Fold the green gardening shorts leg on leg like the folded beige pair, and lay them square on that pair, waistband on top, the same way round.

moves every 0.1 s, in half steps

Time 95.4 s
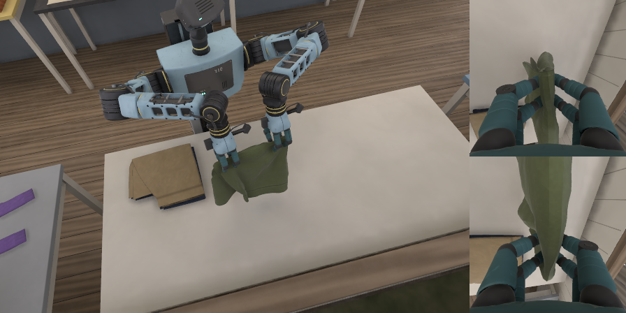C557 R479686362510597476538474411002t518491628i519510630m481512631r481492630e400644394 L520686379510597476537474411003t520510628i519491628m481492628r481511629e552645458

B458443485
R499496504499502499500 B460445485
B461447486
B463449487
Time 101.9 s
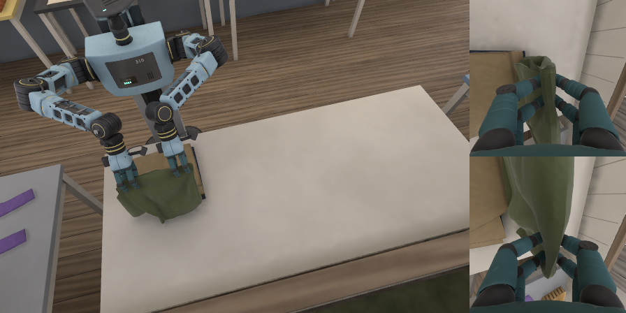C557 R399705353512586450525449418003t518491628i519510630m481512631r481492630e324653415 L442705366519586453525449417003t520511628i519492628m481492628r481511629e471654458

R496528513494500497500 L496528513494500497500
R494524519494500497500 L495524520494500497500
R491520527 L493520526496500499500e509496508
R489516533496500499500 L490516532496500499500e512492514
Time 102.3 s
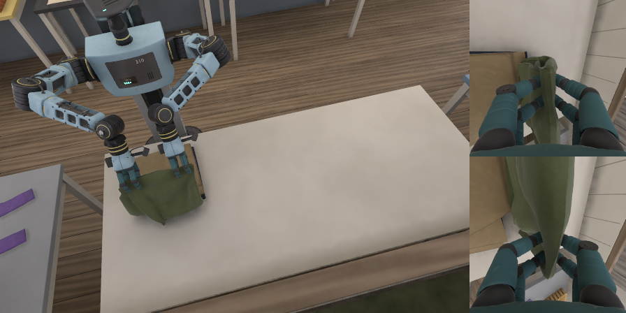C557 R398710356513584447524446420003t518491628i519510630m481512631r481493630e321652415 L441710369520584450524446419003t519511628i519492628m481492628r481511629e473654460

R488512535 L489514536496502499500e512492514
R489512536496500499500 L488512537496502499500
R489514536496500499500 L489512536496500499500
R489512533496500499500 L490512534496500499500
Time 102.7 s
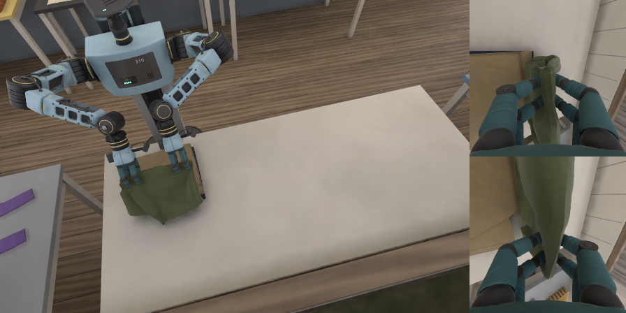C557 R397713362514583445524444421003t518492628i519510630m481512631r481493630e318651416 L439712375520583447524444421003t519511628i519492628m481493628r481511629e475653463

R489510533496500499500 L492510533494500497500
R490508532497500497500 L490510532
R492508530496500499500 L492508530497500497500
R491506527496500499500 L491508527497500497500
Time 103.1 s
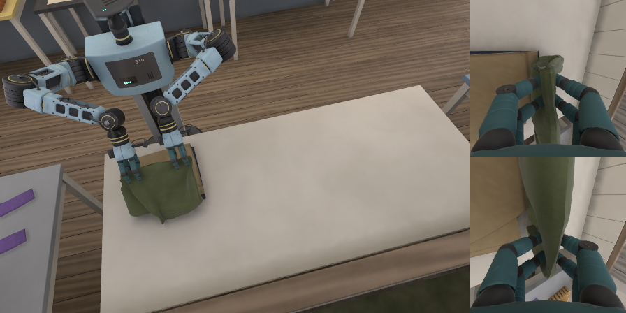C557 R395715367515581443524441423003t518492628i519510630m481512631r481493630e315650417 L438715380521581445523441422003t519511628i519492628m481493628r481511629e477652465

R491506524496502499500 L493506523496500499500
L495504517
hold
Lt499477487
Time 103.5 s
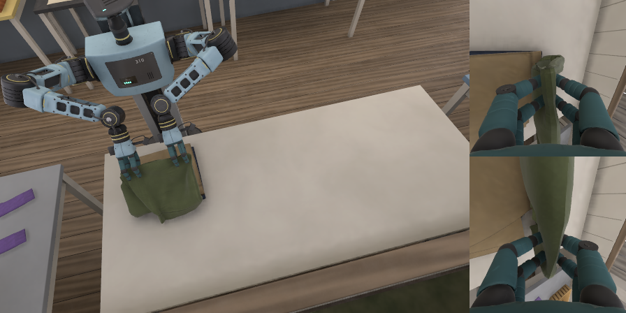C557 R394715370515580441523440424003t518492628i519510630m481512631r481493630e314650417 L437716383521580444523440424003t519511629i519492628m481493628r481511629e478652466

Rr500536472
hold
R499498504
hold
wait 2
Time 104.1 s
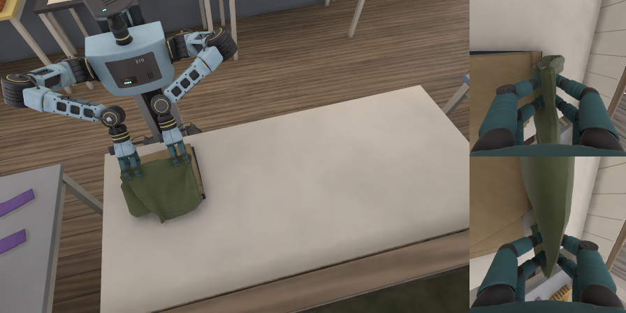C557 R394716370515580442523440423003t518492628i519510630m481512631r481493630e314650417 L437716383521580444523440423003t519511628i519492628m481493628r481511629e478652466

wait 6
R499488501 L499486501
R500476500501500501500 L500476500501500499500
R500466500504500501500e502488507 L501466499503500500500
R500460497 L501462499504500501500
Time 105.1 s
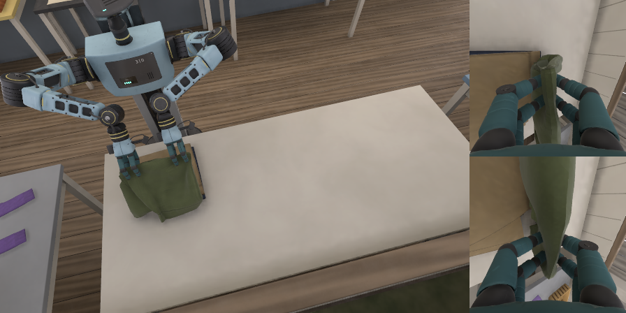C557 R394712370514581443523441423003t518492628i519510630m481512631r481493630e314649417 L437713383521581445523441423003t519511628i519492628m481493628r481511629e478651466

R501458496504500501500 L501458496504500501500
R501456493504500501500 L503456494504500501500
R502454491504500501500 L502454491506500500500
R502452489506500503500 L504452490506500500500
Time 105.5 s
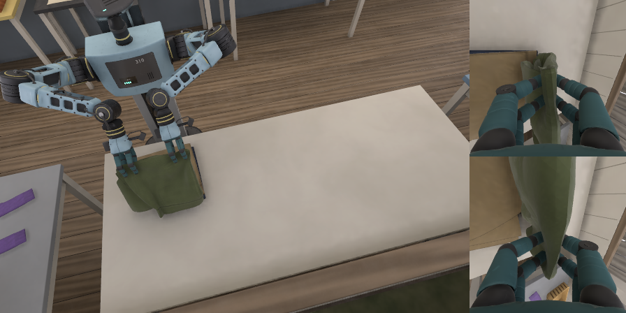C557 R395705368514582445524443421003t518492628i519510630m481512631r481493630e314647419 L437705381520583447524444421003t519511628i519492628m481493628r481511629e477649467

R504452487507500501500 L505450486506500500500
R505450483507500501500 L506450481504500501500e483488492
R507454477506500503500 L507454477504500501500e478490488
R509460473504500501500 L509460473504500501500
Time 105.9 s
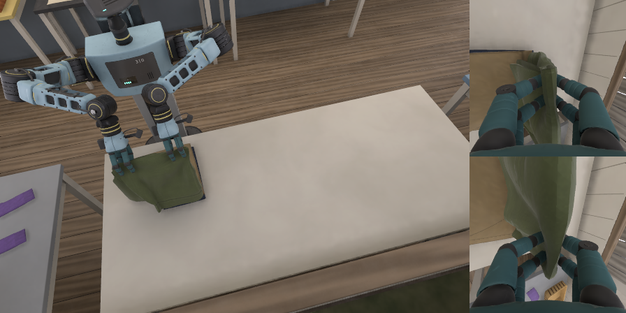C557 R396697365513585449525447419003t518492628i519510630m481512631r481493630e316646419 L438697378519585451525447419003t519511628i519492628m481493628r481511629e475647466

R508468467504500501500 L510468466504500501500
R511474461 L511474461503500500500
R512480457e538506494 L512482457
R513486453500500500500e542508495 L515486454
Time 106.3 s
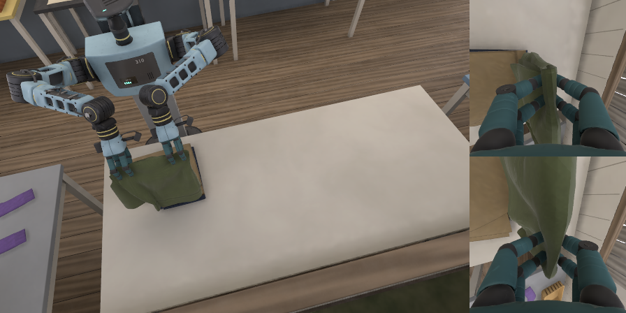C557 R398692358512586451525450417003t518492628i519510630m481512631r481493630e322647418 L440692371519586453525450417003t519510628i519492628m481492628r481511629e470648462

R513492453 L516492452500500500500
R513496453 L515496454
R513500455 L513502455
R513504455 L513504455
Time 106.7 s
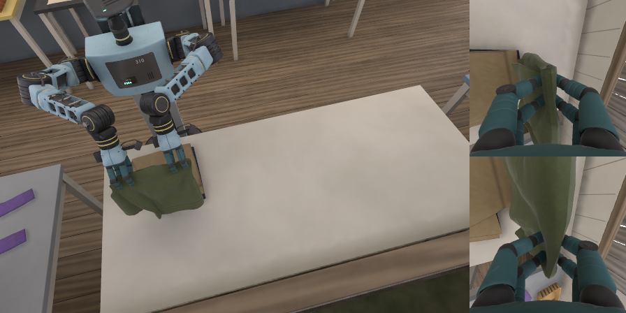C557 R400691349512587452525450417003t518492628i519510630m481512631r481493630e329650417 L443691362518587454525451417003t519510628i519492628m481492628r481511629e465651457

R512504460 L512504460
R511506464 L511506464
R508510470 L510508468
R507512474 L509512473
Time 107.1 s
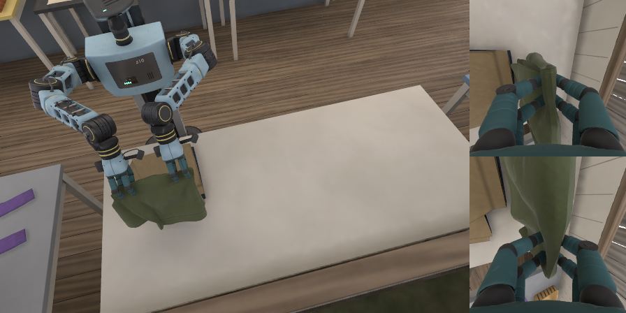C557 R403693342512587452525450417003t518492628i519510630m481512631r481493630e336654416 L445693354518587454525451417003t519510628i519492628m481492628r481511629e460654452

R506514476 L507514477
R505512480 L506514481
R505514486 L505514486
R502512489 L502512489
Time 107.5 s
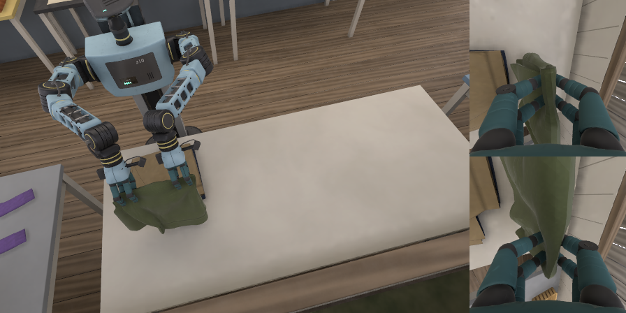C557 R404696337512587452525450417003t518492628i519510630m481512631r481493630e341658415 L447696350518587454525450417003t519510628i519492628m481492628r481511629e456658450

L503508494
R500502500
hold
L499498504
